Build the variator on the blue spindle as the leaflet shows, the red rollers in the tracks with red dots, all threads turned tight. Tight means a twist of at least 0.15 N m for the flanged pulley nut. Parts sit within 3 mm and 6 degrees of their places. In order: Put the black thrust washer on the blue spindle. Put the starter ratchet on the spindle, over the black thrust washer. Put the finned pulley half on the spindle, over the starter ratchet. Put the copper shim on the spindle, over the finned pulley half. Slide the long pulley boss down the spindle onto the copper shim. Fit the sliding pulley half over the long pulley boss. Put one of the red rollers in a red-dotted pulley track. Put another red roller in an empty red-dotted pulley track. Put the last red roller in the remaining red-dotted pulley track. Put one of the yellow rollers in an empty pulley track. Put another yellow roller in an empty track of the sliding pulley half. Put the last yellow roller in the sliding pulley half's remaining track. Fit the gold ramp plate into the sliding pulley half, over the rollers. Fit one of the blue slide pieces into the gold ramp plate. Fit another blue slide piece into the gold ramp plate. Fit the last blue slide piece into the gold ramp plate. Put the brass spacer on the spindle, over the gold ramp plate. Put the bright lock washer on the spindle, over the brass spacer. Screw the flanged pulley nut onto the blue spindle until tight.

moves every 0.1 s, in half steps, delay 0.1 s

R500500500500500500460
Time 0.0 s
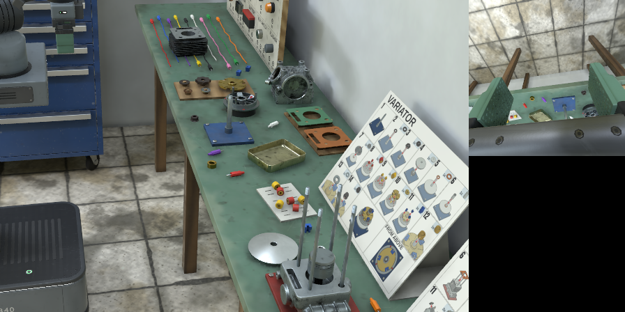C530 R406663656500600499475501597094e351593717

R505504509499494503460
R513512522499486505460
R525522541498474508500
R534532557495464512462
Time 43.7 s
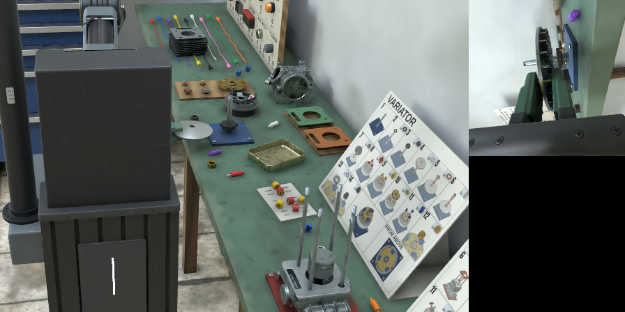C530 R477723666597500526500600500016e429639655

hold
hold
hold
hold
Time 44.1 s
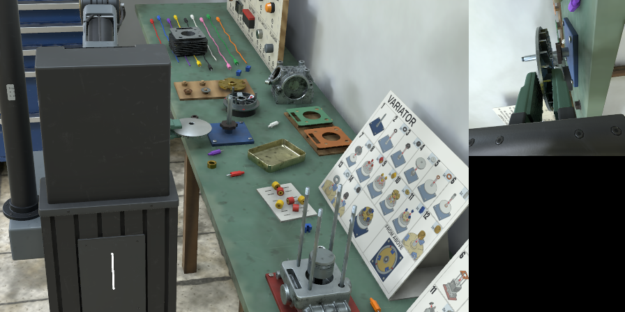C530 R477723668597500526500600500016e428639658

R505478504500502500500
R510454506501504497500
R516430511501508497500
R519412517501510497500
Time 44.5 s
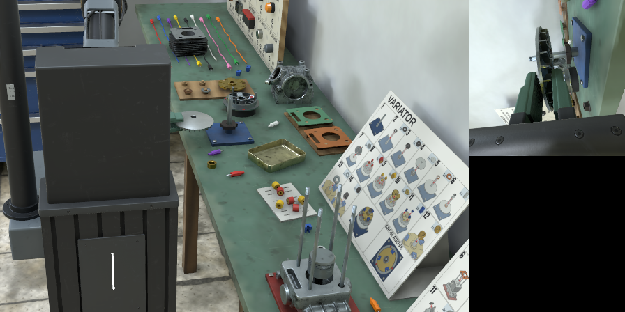C530 R478717669597500524500600500016e429635656

R523402519501512497500
R530404524500514496500
R551430539501518495500
R569464554501524495500
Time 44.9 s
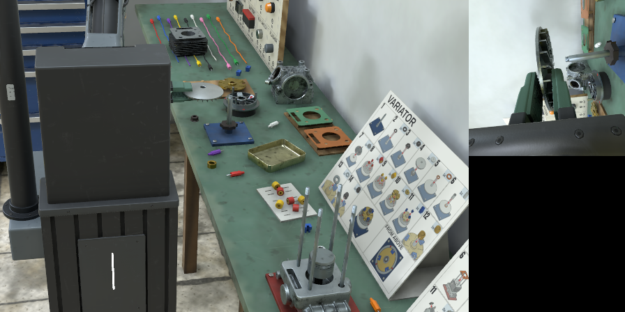C530 R485696674599498514502600500016e435617645

R571496558500526493500
R563516551500524493500
R547524535500518496500
R529522522501512497500
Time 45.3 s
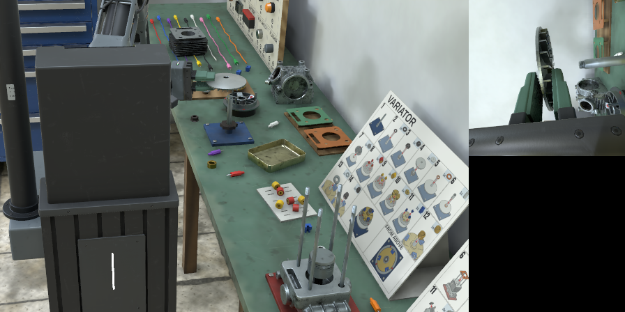C530 R499695686600494494506600500016e445623649

R513512511501506497500
hold
hold
hold
R497516499500502504500
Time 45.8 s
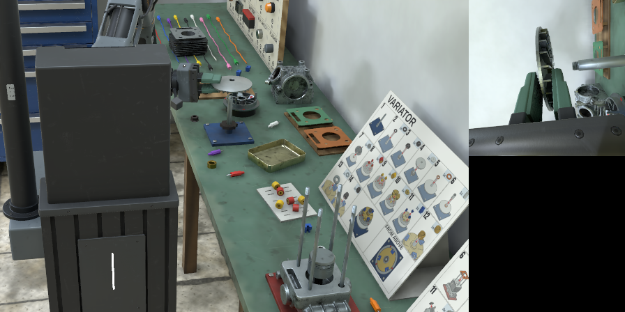C530 R502698688599493490507600500016e448628652

R497528499501502506500
R499526498500500504500
R501518497501500502500
R500512500
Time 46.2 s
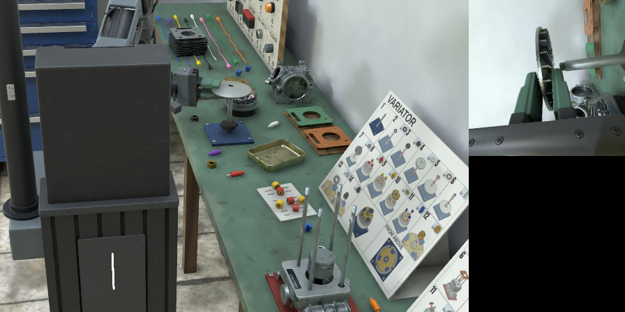C530 R502702688599497489503600500016e448630654

R500512500
R500512500
R500512500500500500500
R500516500
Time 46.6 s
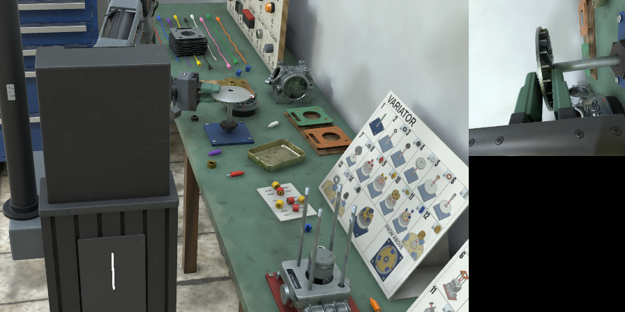C530 R502705687599497489503600500016e448632655

R500520500
R500528500
R500534500
R500538500
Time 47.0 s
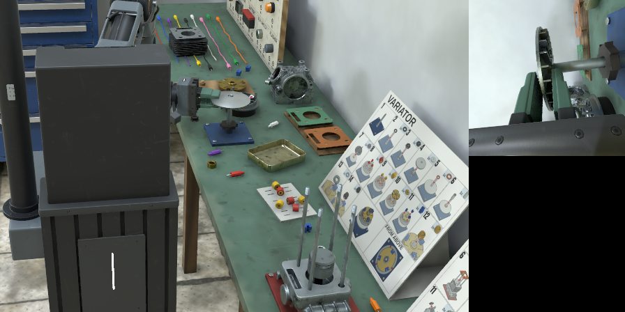C530 R502710687599497489503600501016e448636657

R500538500
R500536500
R500530500
R499516498
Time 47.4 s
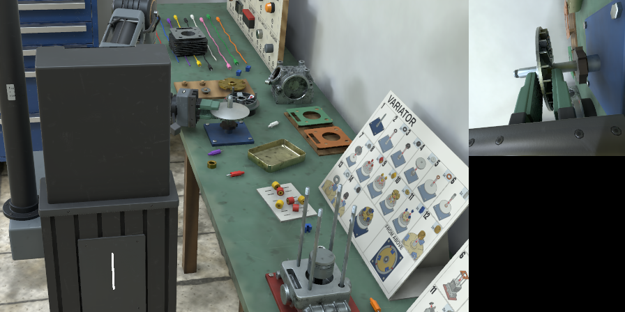C530 R502718688599497489503600501016e448643660

R500504500
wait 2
R500500500500500500540
R500500500500500500540
R500498500500500500540
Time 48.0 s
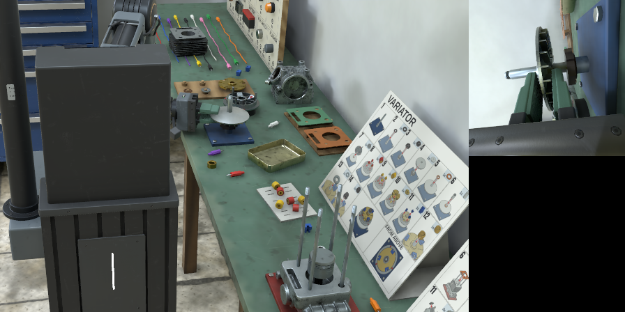C530 R502721688599498489502600501016e448645661

R500498500500500500540
R499500498500500500539
hold
R500500500
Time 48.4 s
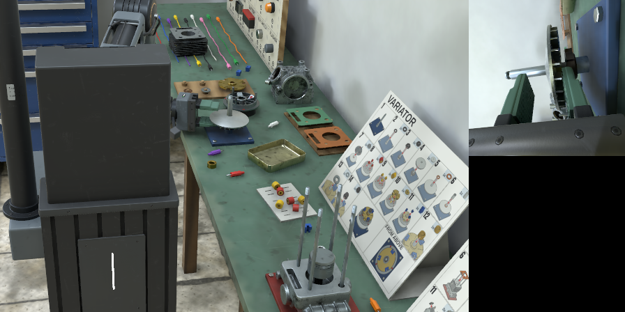C530 R502721687599498489502600501042e448645661

hold
hold
hold
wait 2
R480500502
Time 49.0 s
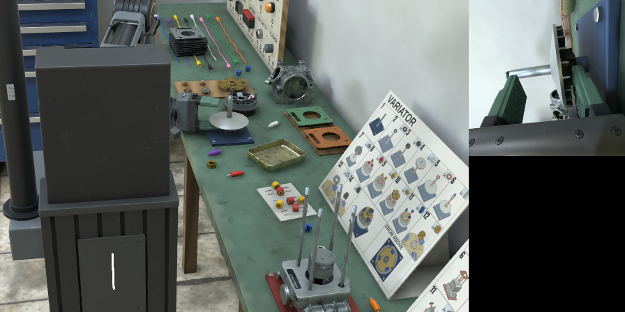C530 R502721687599498489502600501058e448645661

R459498506498498501500
R452496517495490508500
R461496528492480518485
R476494538487468529500
